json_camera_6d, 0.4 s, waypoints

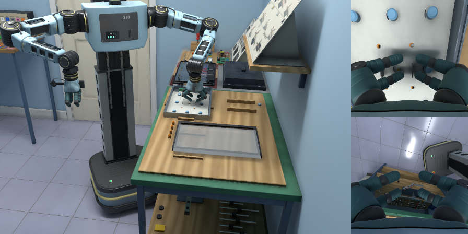R -460 -49 1486, -3 88 47, -13 -47 87, 28, tips 19 -22 109, 19 22 109, -19 23 109, -19 -23 109. L 102 -88 1744, 2 75 66, 98 10 -14, 19, tips 19 17 109, 19 -18 109, -19 -18 109, -19 17 109. Base. Camera 777, 2 -88 -47
{"right": {"position": [-0.460, -0.049, 1.486], "rotation": [-0.990, 0.034, -0.134, -0.134, -0.473, 0.871], "gripper": 0.028, "thumb": [0.019, -0.022, 0.109], "index": [0.019, 0.022, 0.109], "middle": [-0.019, 0.023, 0.109], "ring": [-0.019, -0.023, 0.109]}, "left": {"position": [0.102, -0.088, 1.744], "rotation": [0.174, -0.651, 0.739, 0.985, 0.101, -0.143], "gripper": 0.019, "thumb": [0.019, 0.017, 0.109], "index": [0.019, -0.018, 0.109], "middle": [-0.019, -0.018, 0.109], "ring": [-0.019, 0.017, 0.109]}, "base": [0.000, 0.000, 0.000]}

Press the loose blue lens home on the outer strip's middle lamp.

{"right": {"position": [-0.460, -0.050, 1.486], "rotation": [-0.990, 0.035, -0.134, -0.134, -0.471, 0.872], "gripper": 0.029, "thumb": [0.019, -0.022, 0.109], "index": [0.019, 0.022, 0.109], "middle": [-0.019, 0.023, 0.109], "ring": [-0.019, -0.023, 0.109]}, "left": {"position": [0.029, -0.103, 1.744], "rotation": [0.570, -0.505, 0.648, 0.819, 0.284, -0.499], "gripper": 0.019, "thumb": [0.019, 0.017, 0.109], "index": [0.019, -0.018, 0.109], "middle": [-0.019, -0.018, 0.109], "ring": [-0.019, 0.018, 0.110]}, "base": [0.000, 0.000, -0.001]}
